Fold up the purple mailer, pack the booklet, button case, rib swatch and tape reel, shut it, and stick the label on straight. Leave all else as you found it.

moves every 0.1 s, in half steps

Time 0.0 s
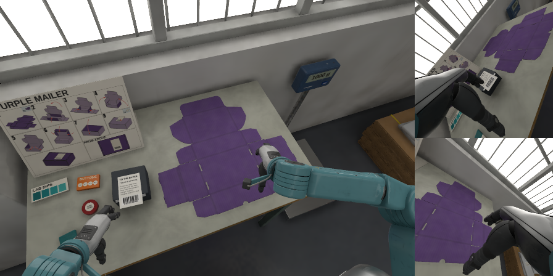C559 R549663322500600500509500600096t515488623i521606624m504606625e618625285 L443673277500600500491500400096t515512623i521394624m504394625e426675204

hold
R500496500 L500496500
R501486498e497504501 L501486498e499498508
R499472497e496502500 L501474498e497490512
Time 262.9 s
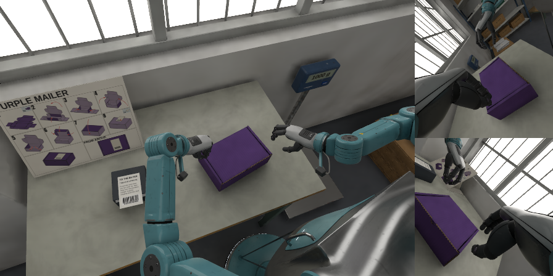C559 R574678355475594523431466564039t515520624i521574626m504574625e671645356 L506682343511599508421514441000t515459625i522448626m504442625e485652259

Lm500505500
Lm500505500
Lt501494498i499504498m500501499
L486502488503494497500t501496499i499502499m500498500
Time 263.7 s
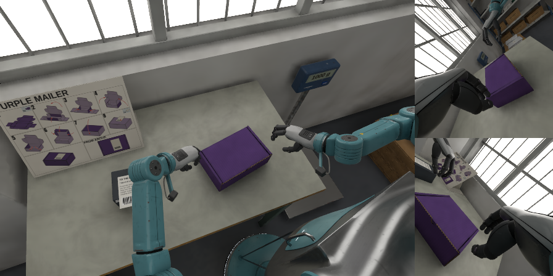C559 R574678355475594523431466564039t515520624i521574626m504574625e671645356 L495683334516597520434525429014t515467625i521440626m504436625e482655241

L434508439514470486500t500506500
L434508439514470486500
L434508439516470487500
L434508439516470487500
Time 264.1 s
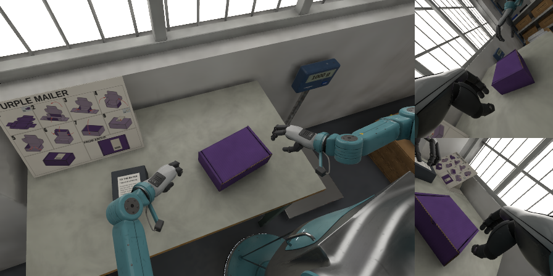C559 R574678355475594523431466564039t515520624i521574626m504574625e671645356 L481684321520592535454540421026t515473625i521433626m504433625e484655221

L436510440514470486500
L436510440514470486500
L436510440516470487500
L436508440515470489500
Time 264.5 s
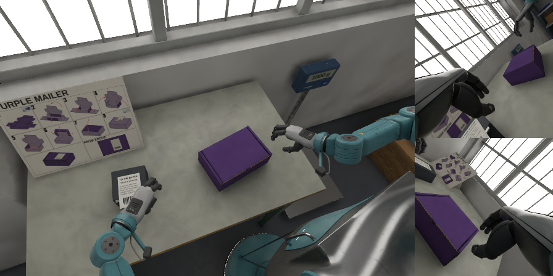C559 R574678355475594523431466564039t515520624i521574626m504574625e671645356 L467686309519585550477553418026t515473625i521433626m504433625e489657208

L436508440513470488500
L436510440514470486500
L438510441514470486500
L438510441514470486500
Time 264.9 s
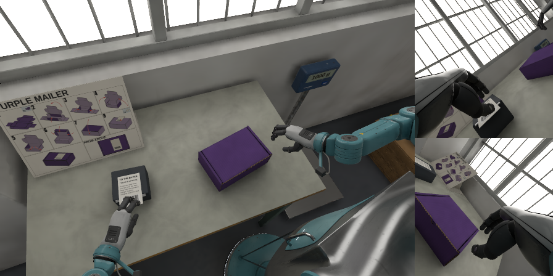C559 R574678355475594523431466564039t515520624i521574626m504574625e671645356 L453687296515577562501563422026t515473625i521433626m504433625e497661202

L438510441516470487500
L451508455513476490500
L476504480
hold
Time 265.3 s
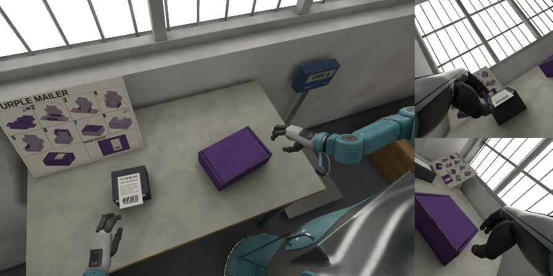C559 R574678355475594523431466564039t515520624i521574626m504574625e671645356 L442688287509570571518568429026t515473625i521433626m504433625e501663202

hold
hold
hold
L510520523509500504500
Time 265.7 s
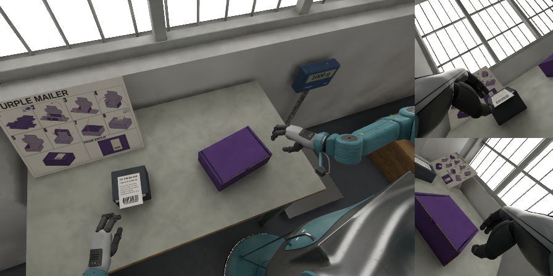C559 R574678355475594523431466564039t515520624i521574626m504574625e671645356 L442688288509570571518569430026t515473625i521433626m504433625e500663202

L520540547521500506500
L526548560526500506500
L524546559524500505500
L513534553516500504500e506520556
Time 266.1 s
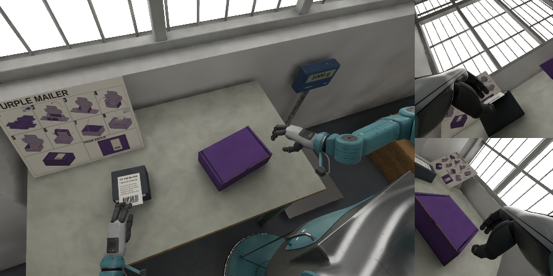C559 R574678355475594523431466564039t515520624i521574626m504574625e671645356 L447698300506557582515581443026t515473625i521433626m504433625e505672216

L502522544507500503500e493506540
L496510533
L495504524
L494500521
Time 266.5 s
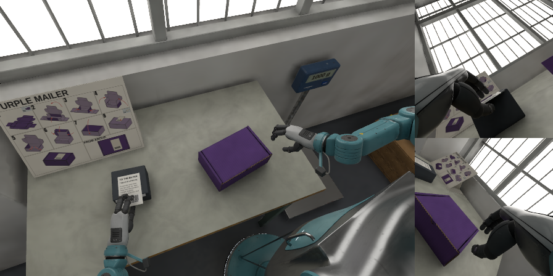C559 R574678355475594523431466564039t515520624i521574626m504574625e671645356 L447700307506555583514582444026t515473625i521433626m504433625e504673223

L494500519t500496500i500504500m500503500
Lt500494500i500506500m500505500
Lt500494500i500506500
L501500496t500495500i500507500m500505500
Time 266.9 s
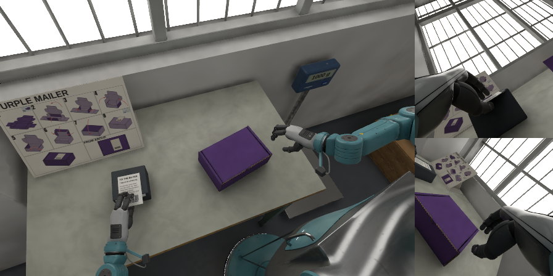C559 R574678355475594523431466564039t515520624i521574626m504574625e671645356 L446700309506556583514582444016t515469625i521438626m504437625e503673225

Lt500495500i500507500m500505500
L500502496t500495500i500507500m500505500
Lt500495500i500507500m500505500
L501500496t500495500i500506499m500505500
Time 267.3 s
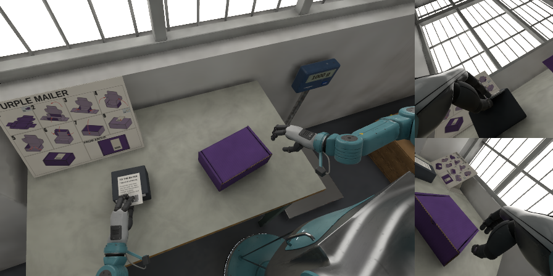C559 R574678355475594523431466564039t515520624i521574626m504574625e671645356 L446700308506555583514582444004t515463625i521445627m504443626e503673224

L501500496t500494500i500503499m500501500
L501504496t500498499i500505498m500501499
L501504496t501486494i499513495m500505497
Lt503475488i497523490m500511494
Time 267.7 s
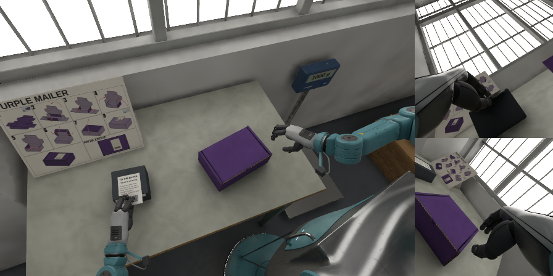C559 R574678355475594523431466564039t515520624i521574626m504574625e671645356 L446700308505555583514582445000t515459624i522446626m504443625e503673224

L501500496t504468483i496528486m501514493
L502486494t504471484
L503468493
L502446490m500509496
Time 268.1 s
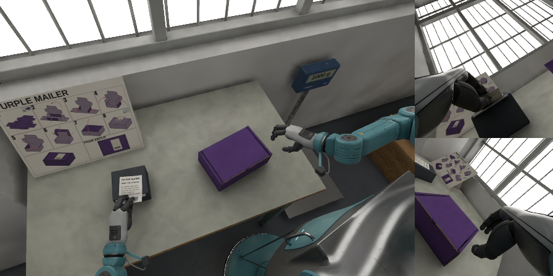C559 R574678355475594523431466564039t515520624i521574626m504574625e671645356 L447695307506556583514582444000t515457623i522449626m505446624e504673222

L500432496m499510495
L501426498t505473486
L501422498e489484463
L501418498e484478464
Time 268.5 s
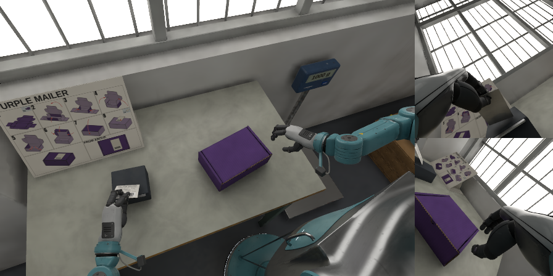C559 R574678355475594523431466564039t515520624i521574626m504574625e671645356 L447679306505556583514582444000t514457623i522449626m503446625e503670214

L501422498e484478470
L501452498e490488483
Le498496495
L500500500
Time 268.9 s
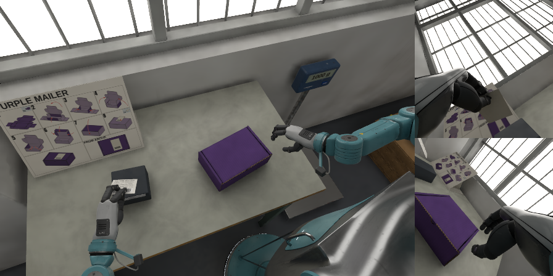C559 R574678355475594523431466564039t515520624i521574626m504574625e671645356 L447670306506556583514582444000t514457623i522449626m503446625e500667210

hold
R499502502500498500500t500502500i500497500m500497500 L506500502
R497502514500486496500t500505500i500495500m500495500 L538502519501494498500
R492504525499472493500i500495500m500495500 L573504538500490496500
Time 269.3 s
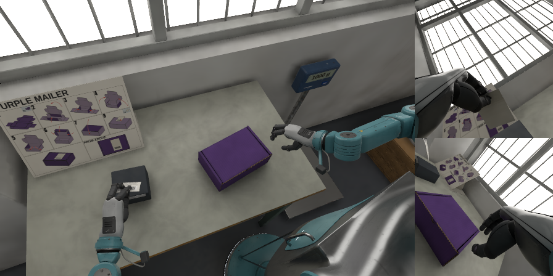C559 R573679357476595522426468559033t515522624i521571626m504571625e672643357 L452671309504556583516582445000t514457623i522449626m503446625e503668209

R492504531499466491500t500504500i500494500m500495500 L589502546500488496500
R491504533499464491500t500503500i500494500m500495500 L591502547501488496500e535510477
R490504530499464491500t500503500i500494500m500495500 L589502546501488496500
R490502530499466493500t500503500i500494500m500495500 L587502546500488496500
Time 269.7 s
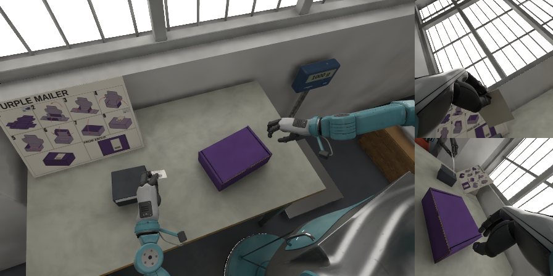C559 R571680363477596515411473538023t515526624i521564626m504565625e676634359 L471671319498556583524581446000t514457623i522449626m503446625e510670204

R493502529499470493500t500503500i500494500m500495500 L584496544503490497500e441452474
R492502525499472493500t500504500i500494500m500495500 L575496539503492497500e399424488
R492504525499472493500i500494500m500495500 L568504536499490497500e414440515
R491504527499470493500t500504500i500494500m500495500 L575506539499488497500e460486540
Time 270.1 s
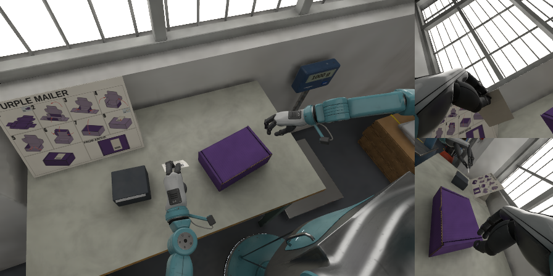C559 R570680369480598509404479518013t516530624i521557626m504559625e675627362 L487671328493555583529581449000t514457623i522449626m503446625e494658202

R493504529499468491500t500504500i500494500m500495500 L588506544500488496500e498526553
R490504530499466491500t500504500i500494499m500495500 L592504545500490496500e524548559
R489504532499466491500t499504500m500495500 L589502546500490496500e542558562
R489502532499466491500t499504500m500495500 L591502547500490496500e558560566
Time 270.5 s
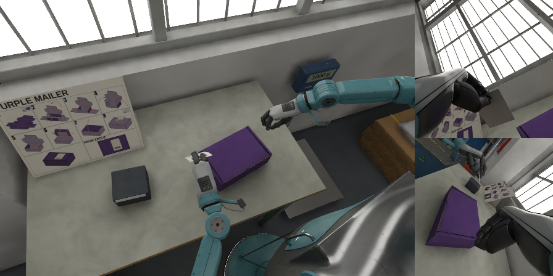C559 R568681376485599505401485494002t515535624i521550625m504553626e669621366 L507672337488555582536580452000t514457623i522449626m503446625e498667215

R490502530499464491500t500504500 L591502547500488496500t506474487i497526486
R489504528499464491500t500505500 L591502547499488497500
R489504528499464491500t500505500 L591502547499488497500
R488504530499464491500t500505500e442506511 L591502547500488496500
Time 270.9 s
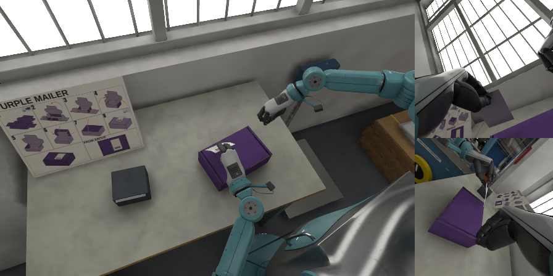C559 R566682382491600500406491468000t515539625i521551625m504550625e659622369 L526673348481556580543578455000t514457623i521449626m503446625e514678230

R490504530499466491500t500502500e438502510 L591502547500490496500
R490504530500466489500t501511496i499492497m500496498 L589502546500490496500
R490504524499470491500t501509497i499493498m500497499 L575502539501490496500
R493502512500484496500t501503498i500497499m500499499 L541500521
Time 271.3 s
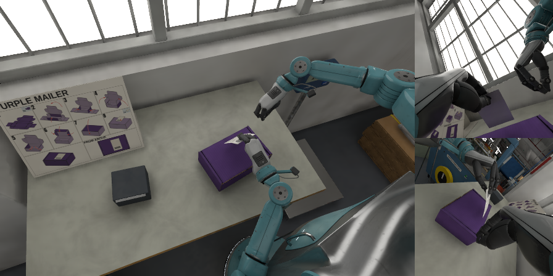C559 R564683387497600497415496447000t515542624i521551625m504549625e646623370 L543673356477557579548577459000t514457623i521449626m503446625e533682243

Rt501502499
Rt501503499 L500500500
hold
hold
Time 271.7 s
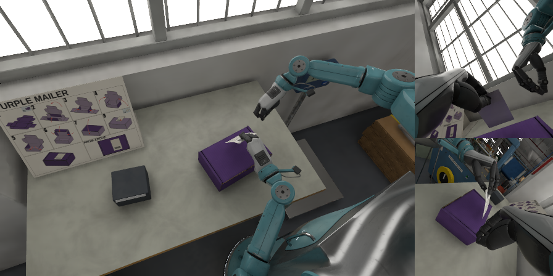C559 R564683387497600498415496447000t515540624i521550625m504549624e645623370 L543673357477556579548577459000t514457623i521449626m503446625e535682244

hold
R503500499 L498502499
hold
Rt500503499 L500502500
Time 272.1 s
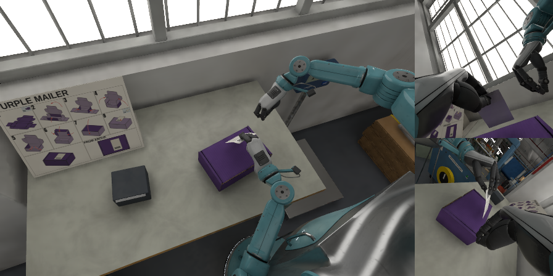C559 R564683387497600498415497447000t515541624i521550625m504549624e645623370 L543673357477556579548577459000t514457623i521449626m503446625e535682244

hold
hold
L496522505
Rt501503499 L494542509500502500500
L499544502
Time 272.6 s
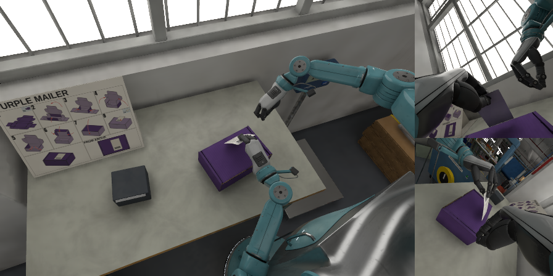C559 R564683387497600498415497447000t515540624i521550625m504549624e645623370 L543678358477556579548577459000t514457623i521449626m503446625e534682244

L506538490
L511536483
L512536481
L511536483
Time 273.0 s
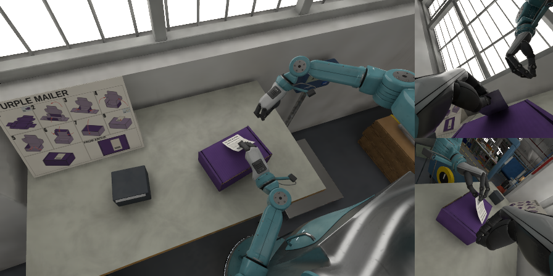C559 R564683387497600498415497447000t515540624i521550625m504549624e645623370 L544685355478556580548577458000t514457623i521449626m503446625e534682240

L511536483
L511536483
Ri500498499 L508534486
L506522491
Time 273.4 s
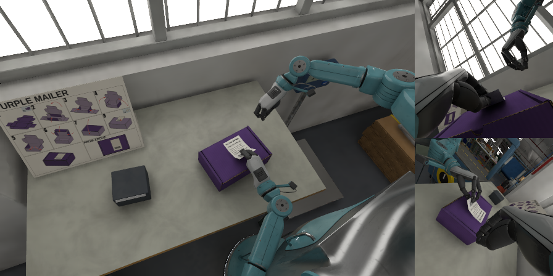C559 R564683387497600498415497447000t515540624i521550625m504549624e645623370 L547692352478556580548577458000t514457623i521449626m503446625e535683238

L501508496
hold
hold
hold
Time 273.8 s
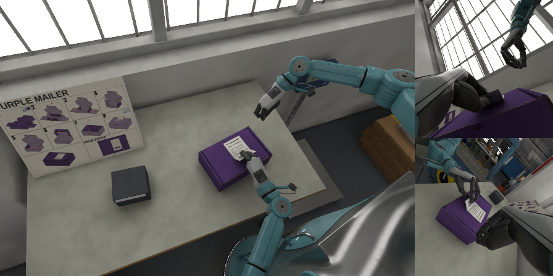C559 R564683387497600498415497447000t515541624i522551625m504549624e645623370 L547694351478556579548577458000t514457623i521449626m503446625e535683238

R466504471
R432508443 Lt506474487i498526485
R418510431i499497499e449502499
R422510432e448500496
